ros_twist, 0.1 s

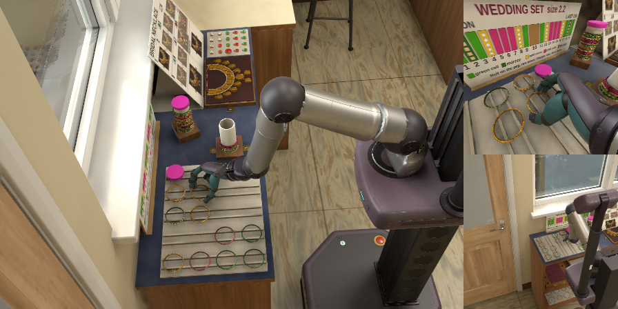R 605 -76 25, 50 28 -82, 57 -82 7, 56, tips 16 10 125, 23 79 125, 6 82 126, -10 40 64, -21 39 58. Base. Camera 451 798 1297, 3 -62 -78, -100 3 -6

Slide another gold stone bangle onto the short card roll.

twist: {linear: {x: -0.046, y: -0.080, z: 0.145}, angular: {x: 0.00, y: 0.01, z: -0.17}}
gripper: {position: 0.040}
thumb: {thumb_x: 0.000, thumb_y: 0.000, thumb_z: 0.000}
index: {index_x: 0.000, index_y: 0.000, index_z: 0.000}
middle: {middle_x: 0.000, middle_y: 0.000, middle_z: 0.000}
ring: {ring_x: 0.000, ring_y: 0.005, ring_z: -0.009}
little: {little_x: 0.000, little_y: 0.000, little_z: 0.000}
cmd_vel: {linear: {x: 0.000, y: 0.000}, angular: {z: 0.00}}
